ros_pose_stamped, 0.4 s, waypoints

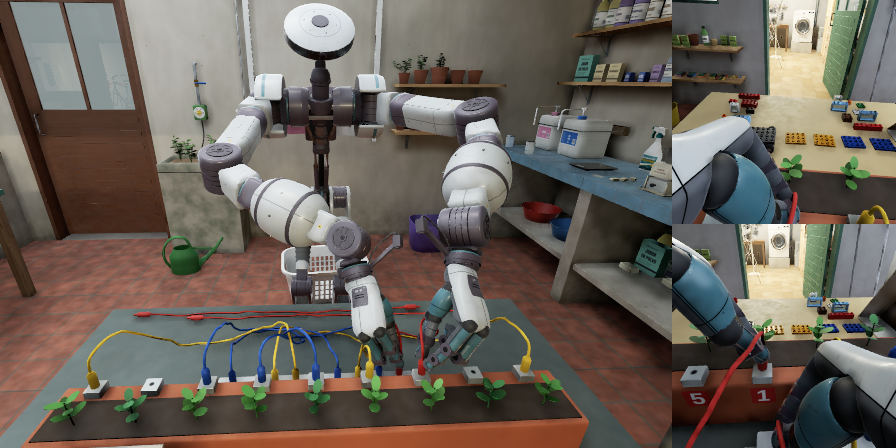R 933 136 92, 11 48 -87, 94 -32 -6, 0, tips 20 48 154, 25 68 156, 8 55 89. L 1002 175 157, 13 -52 -85, -95 -32 5, 0, tips 25 -47 154, 24 -69 155, 9 -54 89. Base. Camera 1457 -15 602, -92 5 -39, 5 100 0
right_pose: {position: {x: 0.9331, y: 0.1357, z: 0.0922}, orientation: {x: -0.792, y: -0.556, z: -0.189, w: 0.170}}
right_gripper: {position: 0.0000}
right_thumb: {thumb_x: 0.0202, thumb_y: 0.0484, thumb_z: 0.1541}
right_index: {index_x: 0.0249, index_y: 0.0682, index_z: 0.1560}
right_middle: {middle_x: 0.0083, middle_y: 0.0546, middle_z: 0.0887}
left_pose: {position: {x: 1.0021, y: 0.1749, z: 0.1569}, orientation: {x: 0.784, y: -0.555, z: 0.213, w: 0.180}}
left_gripper: {position: 0.0000}
left_thumb: {thumb_x: 0.0247, thumb_y: -0.0474, thumb_z: 0.1536}
left_index: {index_x: 0.0244, index_y: -0.0690, index_z: 0.1555}
left_middle: {middle_x: 0.0087, middle_y: -0.0544, middle_z: 0.0886}
base: {forward: 0.0000, left: 0.0000, turn_left: 0.000}

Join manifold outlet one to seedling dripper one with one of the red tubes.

right_pose: {position: {x: 0.9358, y: 0.1360, z: 0.0850}, orientation: {x: -0.793, y: -0.555, z: -0.185, w: 0.171}}
right_thumb: {thumb_x: 0.0219, thumb_y: 0.0574, thumb_z: 0.1516}
right_index: {index_x: 0.0261, index_y: 0.0593, index_z: 0.1534}
right_middle: {middle_x: 0.0082, middle_y: 0.0546, middle_z: 0.0886}
left_pose: {position: {x: 1.0021, y: 0.1747, z: 0.1465}, orientation: {x: 0.787, y: -0.554, z: 0.204, w: 0.180}}
left_gripper: {position: 0.0001}
left_thumb: {thumb_x: 0.0216, thumb_y: -0.0549, thumb_z: 0.1513}
left_index: {index_x: 0.0251, index_y: -0.0620, index_z: 0.1528}
left_middle: {middle_x: 0.0087, middle_y: -0.0543, middle_z: 0.0885}
base: {forward: 0.0002, left: -0.0003, turn_left: 0.000}
